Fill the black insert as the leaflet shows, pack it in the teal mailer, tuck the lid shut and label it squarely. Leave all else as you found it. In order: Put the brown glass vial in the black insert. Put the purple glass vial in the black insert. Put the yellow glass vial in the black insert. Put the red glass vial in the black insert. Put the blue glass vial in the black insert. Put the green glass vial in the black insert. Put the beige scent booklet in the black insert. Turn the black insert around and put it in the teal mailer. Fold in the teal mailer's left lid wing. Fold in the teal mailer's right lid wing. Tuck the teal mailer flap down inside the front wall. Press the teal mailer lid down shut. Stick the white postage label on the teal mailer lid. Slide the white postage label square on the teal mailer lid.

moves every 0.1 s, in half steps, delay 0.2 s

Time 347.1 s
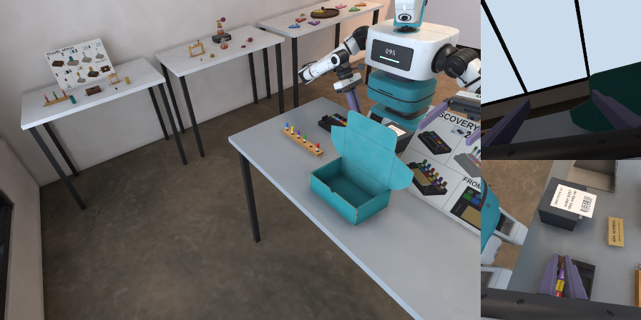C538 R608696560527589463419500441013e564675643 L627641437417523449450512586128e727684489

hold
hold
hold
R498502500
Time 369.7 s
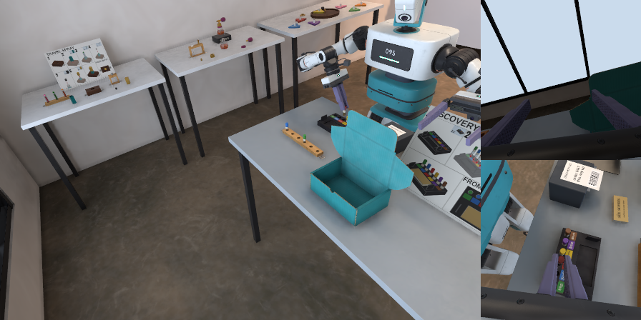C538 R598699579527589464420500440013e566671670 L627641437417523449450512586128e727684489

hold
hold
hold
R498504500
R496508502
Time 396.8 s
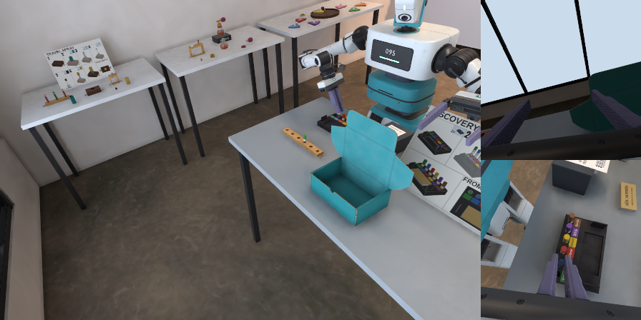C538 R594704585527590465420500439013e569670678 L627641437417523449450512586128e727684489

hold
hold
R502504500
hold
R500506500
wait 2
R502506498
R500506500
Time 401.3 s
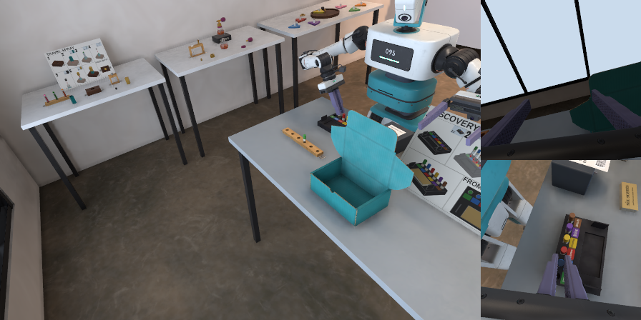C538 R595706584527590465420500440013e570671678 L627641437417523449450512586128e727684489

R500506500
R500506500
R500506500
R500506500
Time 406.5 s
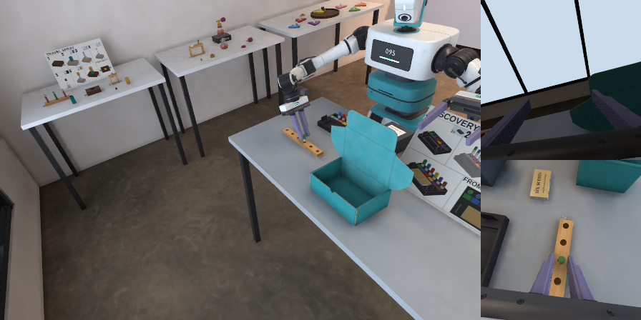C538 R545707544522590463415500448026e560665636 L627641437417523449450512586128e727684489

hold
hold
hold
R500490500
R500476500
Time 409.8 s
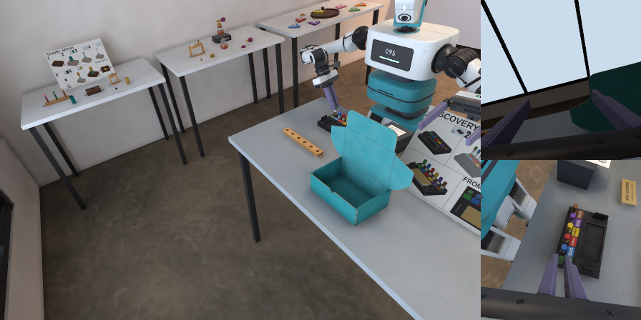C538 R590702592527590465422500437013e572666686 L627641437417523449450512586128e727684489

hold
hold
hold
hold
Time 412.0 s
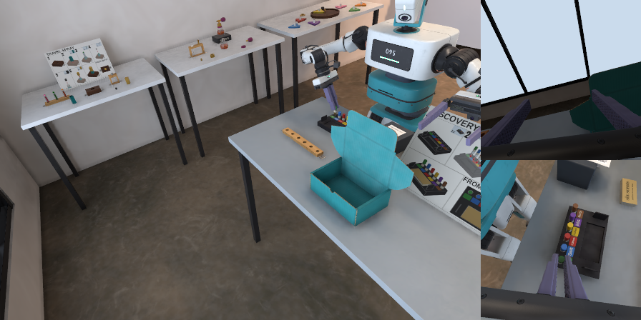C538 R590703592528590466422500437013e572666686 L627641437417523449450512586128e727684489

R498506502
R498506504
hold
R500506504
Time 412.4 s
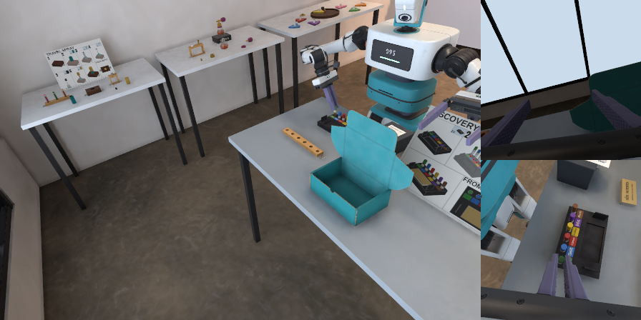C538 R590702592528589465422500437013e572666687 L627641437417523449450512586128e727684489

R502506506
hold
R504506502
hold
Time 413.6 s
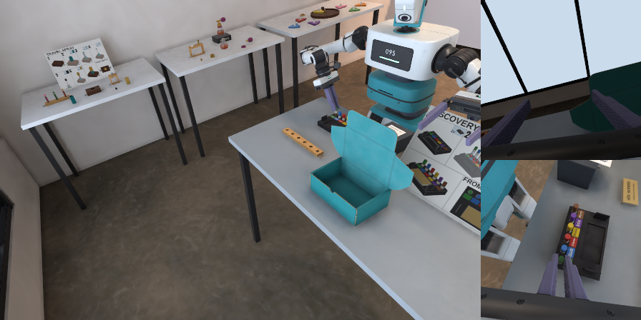C538 R591703591527590466422500437013e572667685 L627641437417523449450512586128e727684489

R498504502
R500506500
R500506500
R500506500
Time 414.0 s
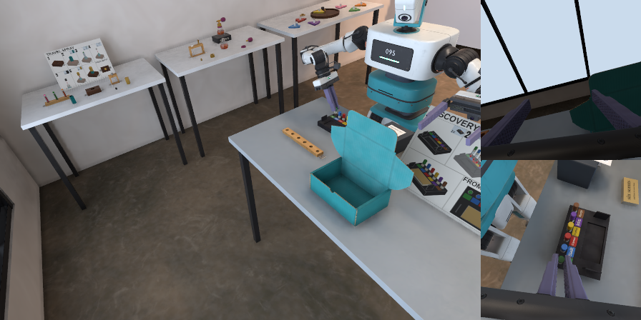C538 R590704591527590465422500437013e572667686 L627641437417523449450512586128e727684489

R500506500
R500506500
R500506500
R500506500
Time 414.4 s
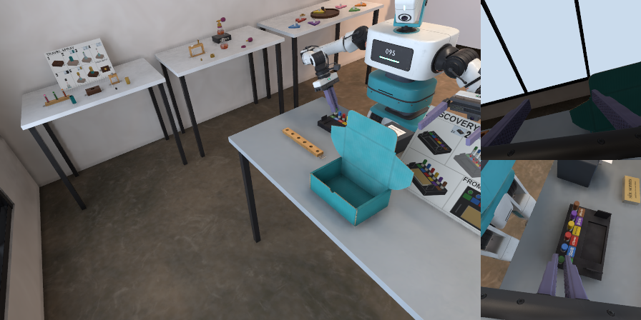C538 R590706591527590465422500437013e573667686 L627641437417523449450512586128e727684489

R500506500
R500506500
R500508500
R500508500
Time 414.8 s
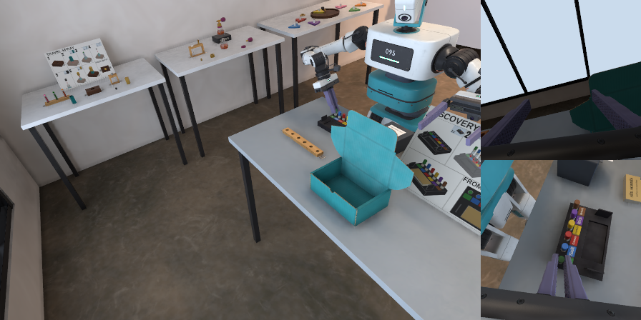C538 R590707591527590465422500437013e573668687 L627641437417523449450512586128e727684489

R500506500500500498500
R500508500
R502510500
R502508500
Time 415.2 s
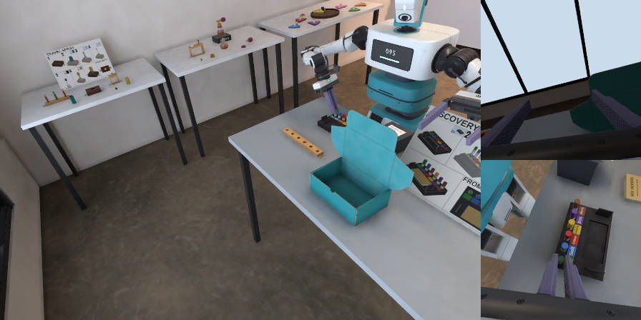C538 R590707591528589465422500437013e573668687 L627641437417523449450512586128e727684489

hold
R502506500
hold
R500500500500500500500
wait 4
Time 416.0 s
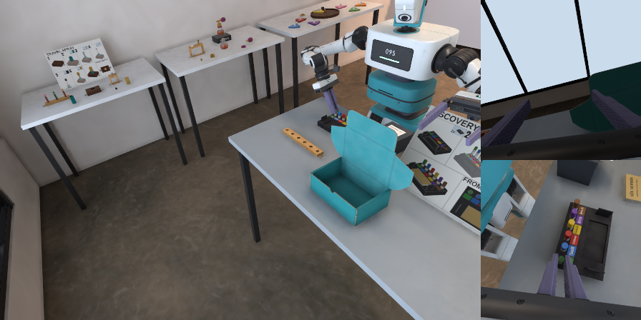C538 R590707591528589465422500437013e573668687 L627641437417523449450512586128e727684489

R500500500500500500513
hold
hold
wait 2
R498488502
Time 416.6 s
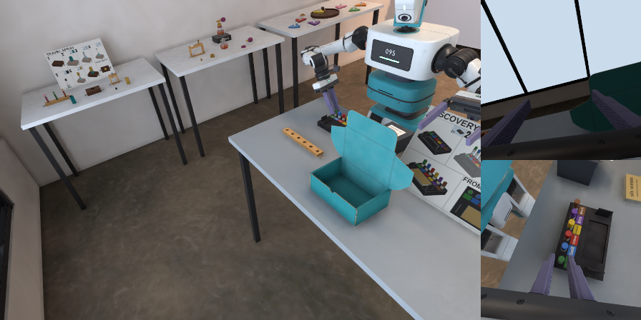C538 R590707591528590465422500437026e573668687 L627641437417523449450512586128e727684489

R494474506
R492456500
R491446483
R493460448
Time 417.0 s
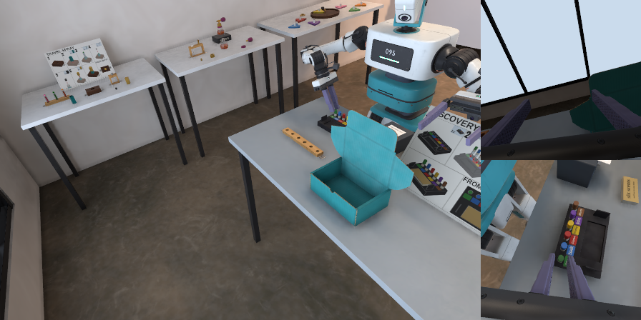C538 R589702592528589465422500438026e572666686 L627641437417523449450512586128e727684489

R497484412502502500500
R502496394
R502496392500502500500
R502496392500504502500
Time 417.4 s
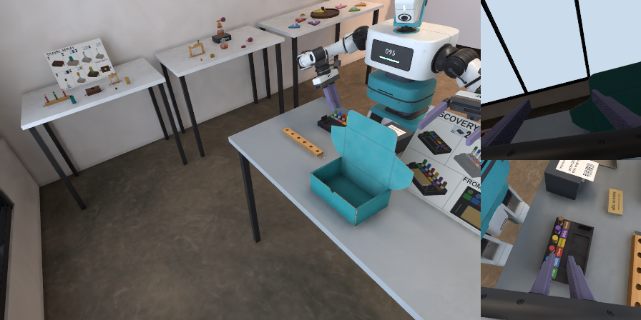C538 R588696575528590466422501438026e564669665 L627641437417523449450512586128e727684489

R500496392
R500496392
R500496392498504502500
R500496392
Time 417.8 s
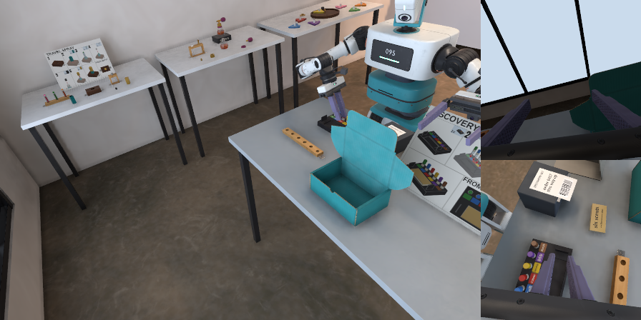C538 R589695554527590466421501439026e561669646 L627641437417523449450512586128e727684489

R500496390498504502500
R500496390
R500496394500504502500
R499498412
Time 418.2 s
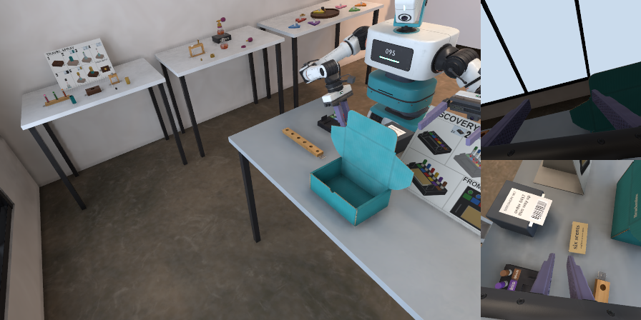C538 R589694527526591466419501441026e565663618 L627641437417523449450512586128e727684489

R500498436
R498500466
hold
hold
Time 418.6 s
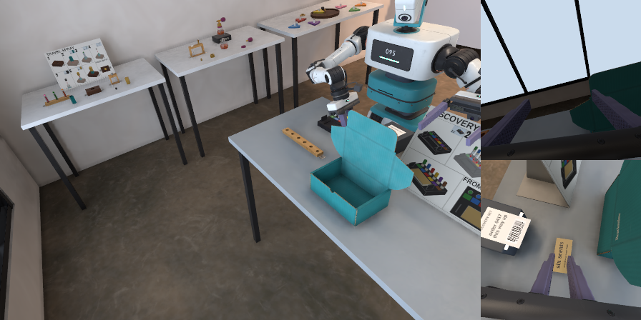C538 R590694513525591467419501442026e570658606 L627641437417523449450512586128e727684489

R498500500
R498500500500500500540
R500506498500500500540
R502512494500500500540
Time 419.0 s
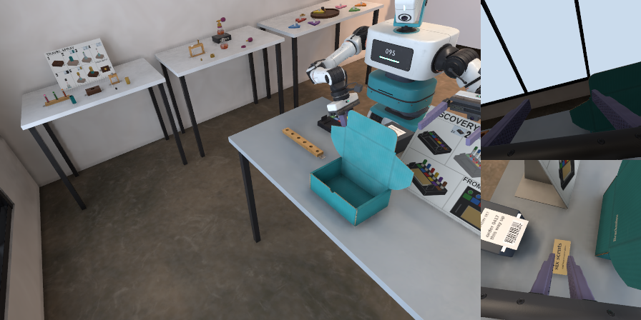C538 R590694513524591466419500442026e569659606 L627641437417523449450512586128e727684489

R504522492500500500540
R507528490500502500528
R507530488
R507528488
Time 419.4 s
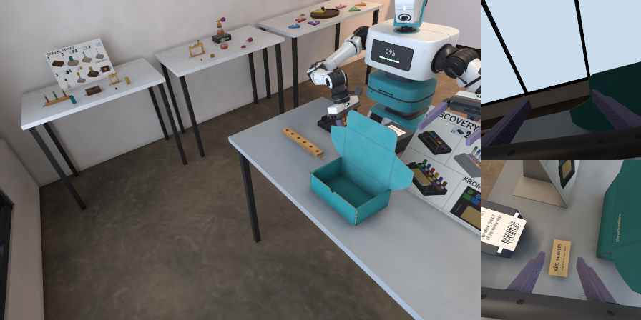C538 R590698511524591466418500442077e571660605 L627641437417523449450512586128e727684489

R507528488
R507530490498500500500
R504532492
R504532492
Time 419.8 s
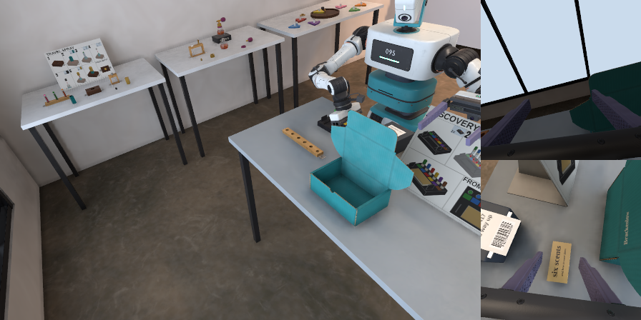C538 R592705508524591466418500442077e572663604 L627641437417523449450512586128e727684489

R504532494e510520497
R502532496
R500526498
R500520500 L500500500
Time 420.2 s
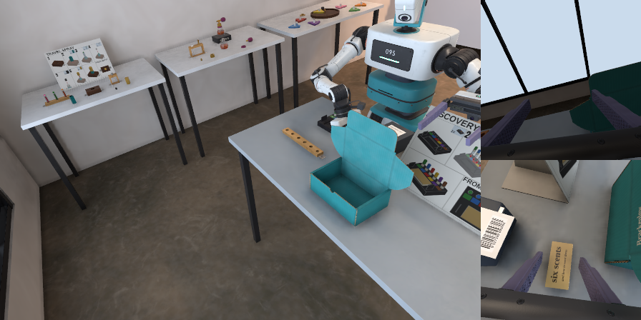C538 R593712507524591465418500442077e574667604 L627641437417523449450512586128e727684489

R500512500
hold
hold
R500500500500500500460
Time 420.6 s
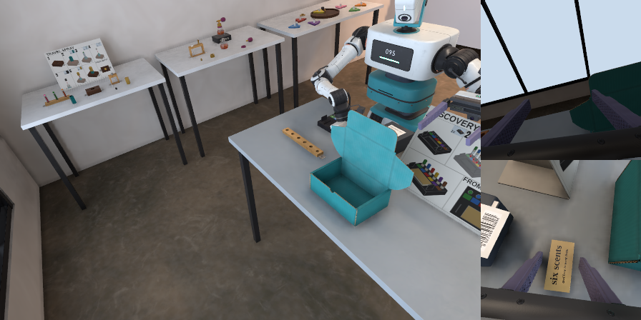C538 R593715507524590465418500442077e575669604 L627641437417523449450512586128e727684489

R500500500500500500460
R500500500500500500460
R500498500500500500460
R500498500500500500460
R500500500500500500490
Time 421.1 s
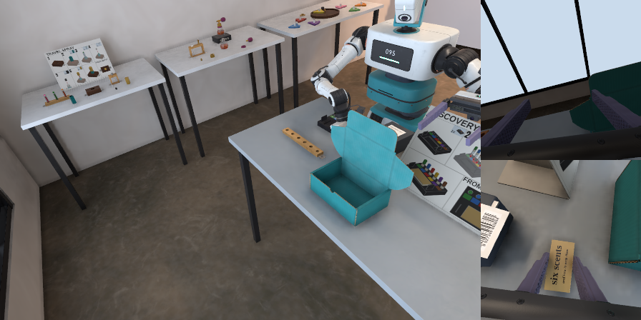C538 R593715507524591465418500442049e574668604 L627641437417523449450512586128e727684489

R500498500500500500490
R500488500500500500490
R500472502
R499454510
R497438522
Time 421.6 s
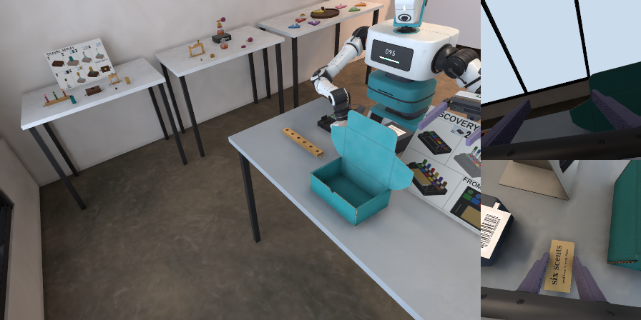C538 R593712507524590465418500442049e574667604 L627641437417523449450512586128e727684489

R493432544500502500500
R492436566
R490442578502502498500
R489446582502502498500e473496555
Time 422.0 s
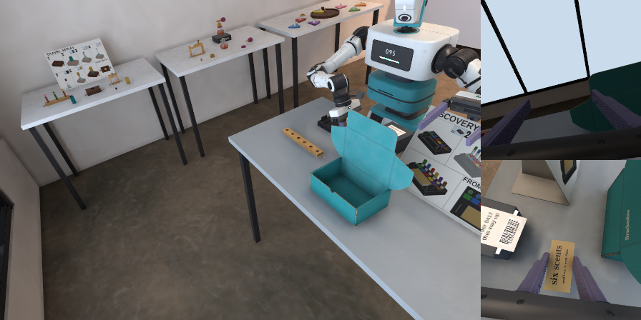C538 R591698516523590464417499444049e568663611 L627641437417523449450512586128e727684489

R491456586502502500500
R491470592502504500500
R488490595502504498500
R486508597502502498500
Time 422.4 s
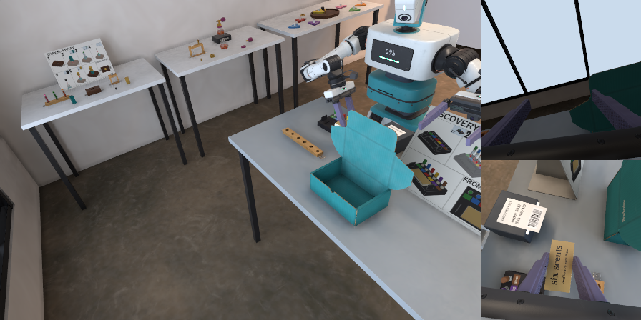C538 R589688535522590464416499446049e562663625 L627641437417523449450512586128e727684489

R488524595502502498500
R491536592502502498500
R491546580502502498500
R492552564502502500500
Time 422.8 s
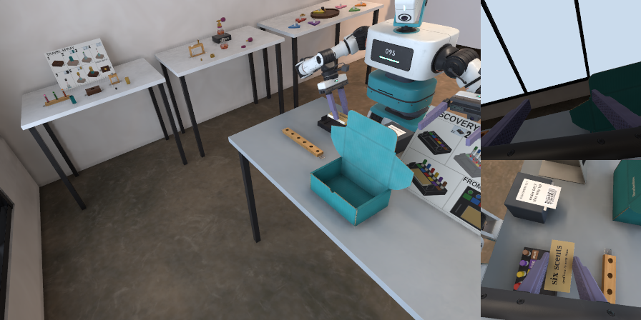C538 R586692556522590463415499448049e560667646 L627641437417523449450512586128e727684489

R496552540
R497550516
R500542504
R500530502
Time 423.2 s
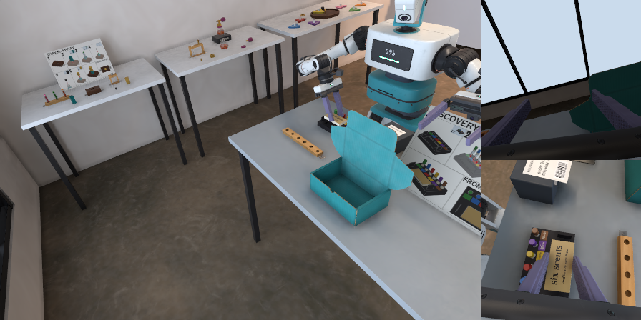C538 R585703565522591464414500449049e564672658 L627641437417523449450512586128e727684489

R500516500
hold
hold
hold
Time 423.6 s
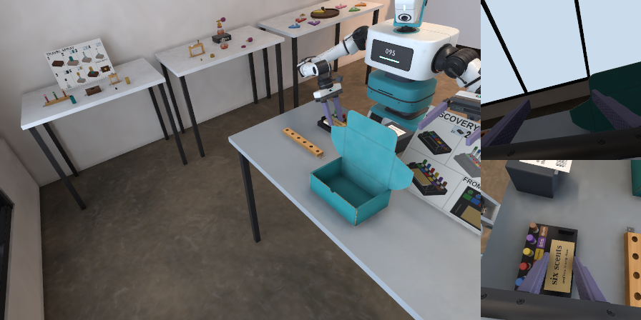C538 R585707566521591464414500449049e565674660 L627641437417523449450512586128e727684489

R500500500
R500504498500502500500
R500508498
R500510498
R500512500
R500510500
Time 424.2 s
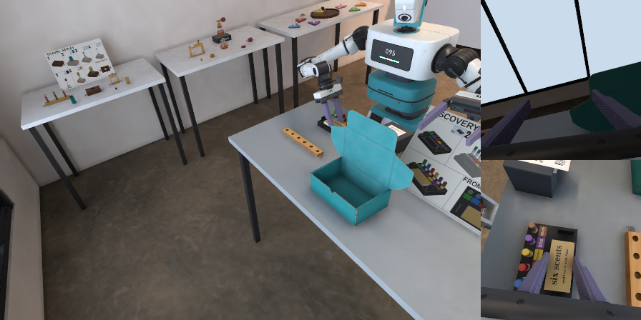C538 R585709565521591464414500449049e565674660 L627641437417523449450512586128e727684489

hold
hold
R500502500500500500510
R500502500500500500509
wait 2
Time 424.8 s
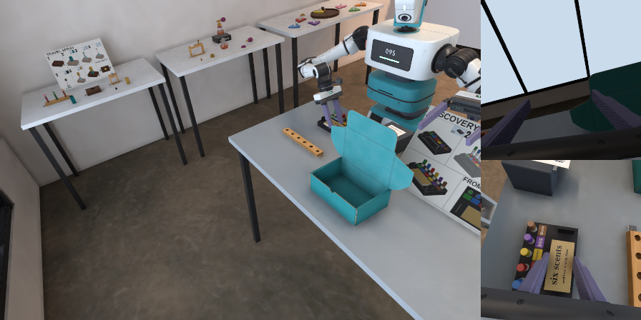C538 R585710565521590463414500449049e565675660 L627641437417523449450512586128e727684489

hold
hold
R500496500
R498476502
R498452504
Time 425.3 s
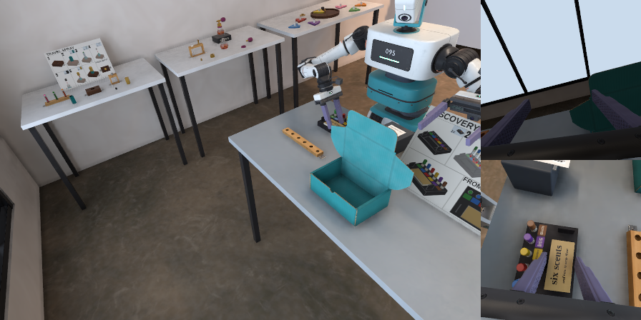C538 R585710565521591463414500449058e565675660 L627641437417523449450512586128e727684489

R498440506
R496442506
R498464504
hold
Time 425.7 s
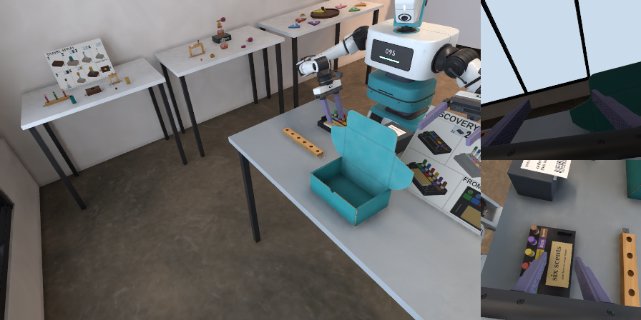C538 R585700566521591463414500449058e563670658 L627641437417523449450512586128e727684489

R500500500
hold
R500500500500502500460
R498500504500512500460e504508504
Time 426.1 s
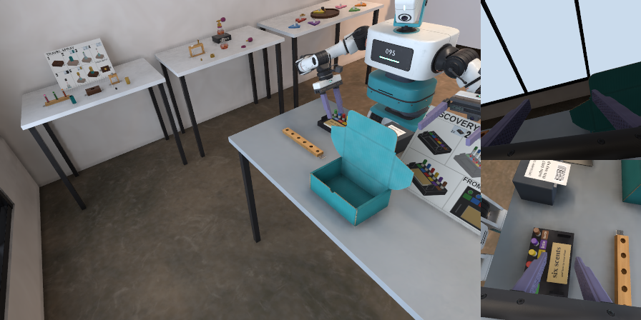C538 R584697566521591463414500449058e562669658 L627641437417523449450512586128e727684489

R496500508500524498460
R491500512502540498500
R489500515502552500500
R489500517502556500477
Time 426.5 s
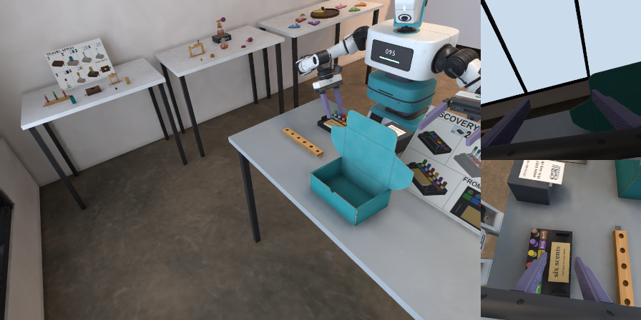C538 R584697568517591461408501461048e563670661 L627641437417523449450512586128e727684489

R489500519502558500500
R489500521504558498500
R489502521502558498500
R489500519502558500500e494492494
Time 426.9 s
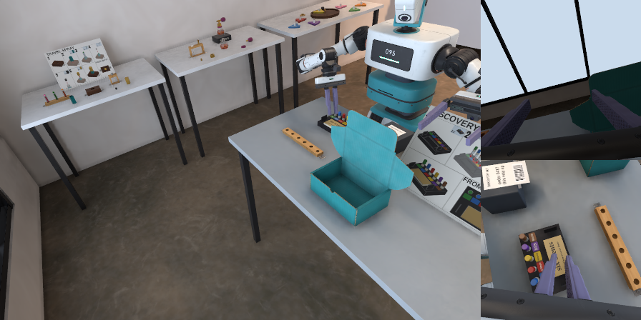C538 R581697572499591459400501504018e564670663 L627641437417523449450512586128e727684489

R491500522504558500500e487478487
R491500522504558498500e481460487
R491500523502558498500e481454487
R489500525502558500500e479444487
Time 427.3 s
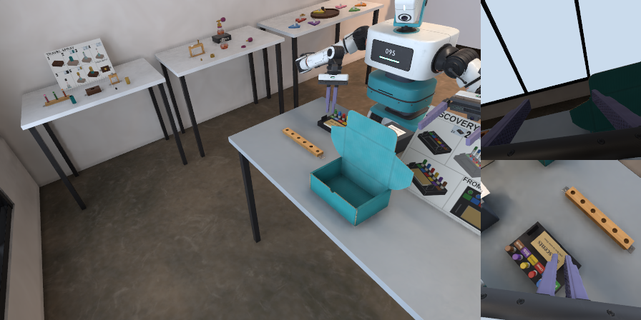C538 R579697576482592465412501547014e561665661 L627641437417523449450512586128e727684489

R491500525502556498500e481440483
R493500520502546498500e485450483
R495500514502534498500e491466481
R500500508502520500500e493480488
